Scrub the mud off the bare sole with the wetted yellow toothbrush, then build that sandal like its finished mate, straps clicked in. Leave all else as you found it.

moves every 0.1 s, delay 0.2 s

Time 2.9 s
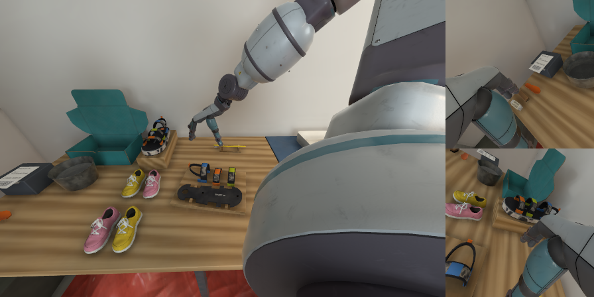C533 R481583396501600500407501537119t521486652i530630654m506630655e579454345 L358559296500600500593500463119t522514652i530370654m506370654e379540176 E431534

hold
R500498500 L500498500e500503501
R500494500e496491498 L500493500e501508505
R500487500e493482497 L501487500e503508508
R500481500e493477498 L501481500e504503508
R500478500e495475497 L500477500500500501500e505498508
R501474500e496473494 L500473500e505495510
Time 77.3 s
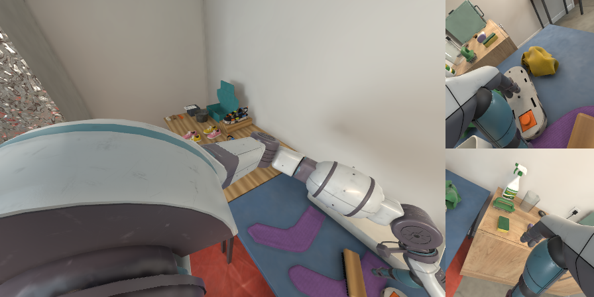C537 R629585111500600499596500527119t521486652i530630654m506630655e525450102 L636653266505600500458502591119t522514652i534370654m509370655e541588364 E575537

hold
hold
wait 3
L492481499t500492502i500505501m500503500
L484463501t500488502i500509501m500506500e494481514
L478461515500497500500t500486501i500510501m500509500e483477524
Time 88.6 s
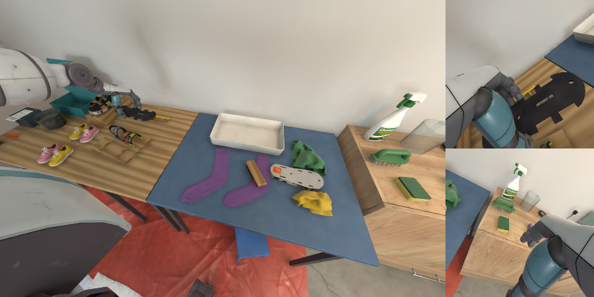C548 R675582243501600499548501588119t521486652i530630654m506630655e610447162 L382613419500600500460500408070t521488653i534396654m509399654e337523293 E529549

L554507482
L554508482
L554508483500500499500
L553508483
L553507483
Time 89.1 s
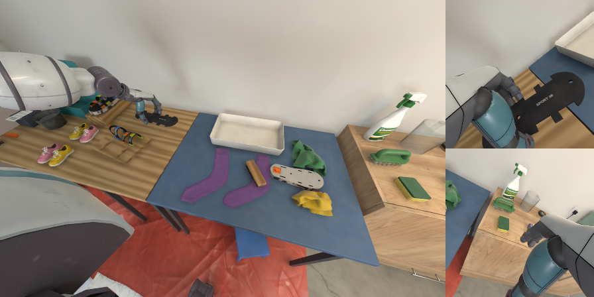C548 R675582243501600499548500588119t521486652i530630654m506630655e610447162 L411616410499600500461500408070t522487653i534396654m509399654e339525297 E529549

L554508482
L554508482500499500500
L554507483
L554507483
L554508483
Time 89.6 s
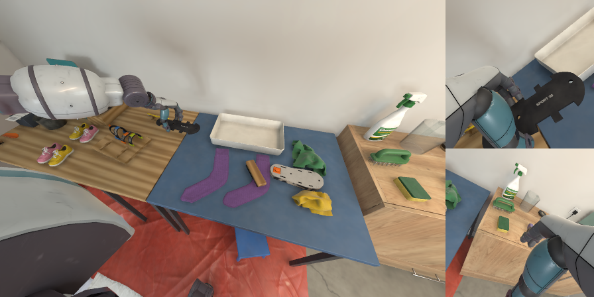C548 R675582243501600499548500588119t521486652i530630654m506630655e610447162 L440620401500600500462500408070t522487653i534396654m509399654e343535306 E529549

L554508483e523533528
L554507482499499500500e525531529
L554506483e529533529
L554507483e532535528
L553509482e535536527
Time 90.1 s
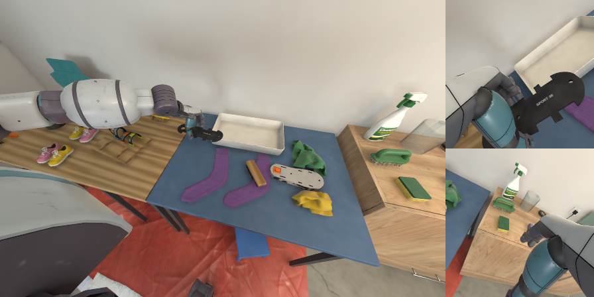C548 R675582242501600499548501588119t521486652i530630654m506630655e610446162 L469624391500600500463500407070t522487653i534396654m509399654e354552320 E529549

L554508482e539535527
L554507483e542534526
L554507483501499500500e546533525
L554508482e548532523
L554507482e550530520
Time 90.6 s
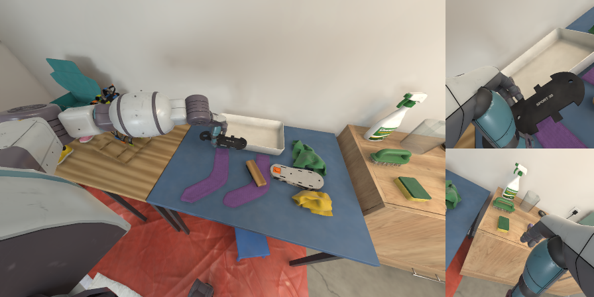C548 R675582242501600499548500588119t521486652i530630654m506630655e609446162 L497628382500600500464500407070t522487653i534396654m509399654e373571334 E529549

L553507482t500487499e552528518
L553507482e554526515
L554508483500499500500e556524513
L554507483e557521511
L553508482e556519508
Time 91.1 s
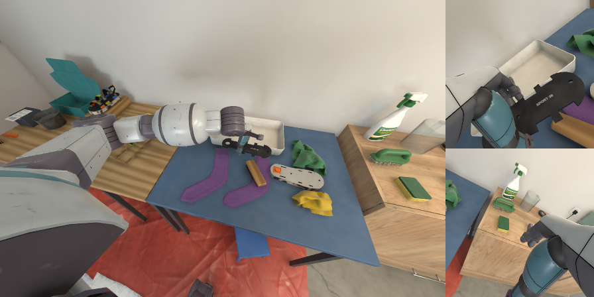C548 R675582242501600499548501588119t521486652i530630654m506630655e609446162 L526632372500600500465500406070t522487653i534396654m509399654e400586345 E529549

L552506483e555517506
L550506484e552514503
L545507485e548512501
L533504489e535507500
L515502494e517504499
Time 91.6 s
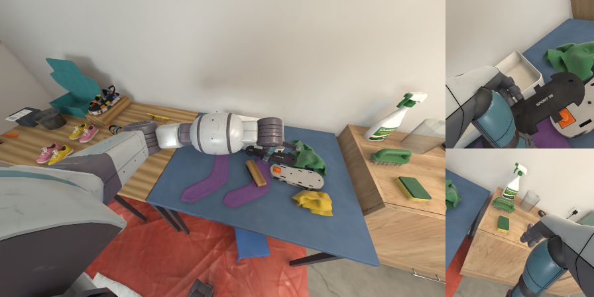C548 R675582242501600499548501588119t521486652i530630654m506630655e609446162 L554636363500600500466500406070t522487653i534396654m509399654e430596349 E529549

L503499499e504501499
L499500501500499499500e500500499
hold
hold
L512506493500501500500
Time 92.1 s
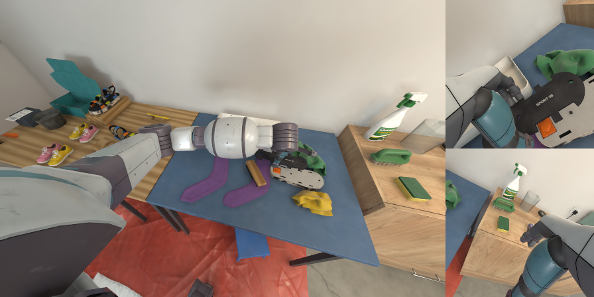C548 R675582242501600499548500588119t521486652i530630654m506630655e610446162 L563637360500600500466500406070t522487653i534396654m509399654e440598349 E529549

L525512486
L534516481501502499500e532511494
L535516481e533510494
L531515482e530509493
L525514485500501499500
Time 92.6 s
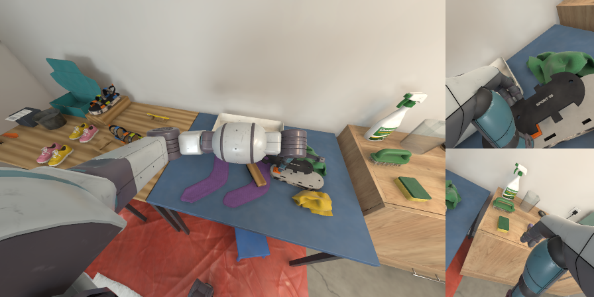C548 R675582242501600499548500588119t521486652i530630654m506630655e610446162 L572641356501600500465500406070t522487653i534396654m509399654e448601347 E529549

L517513491
L509514494
L504515498
L502514498
L501509500
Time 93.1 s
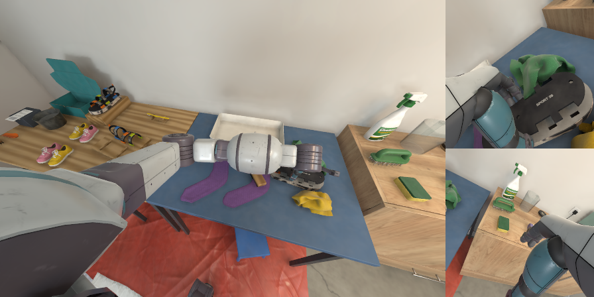C548 R675582242501600499548500588119t521486652i530630654m506630655e609446162 L584649349501600500464501407070t522487653i534396654m509399654e459606343 E529549

L500503500
L499502500500501500500
hold
hold
L501501499
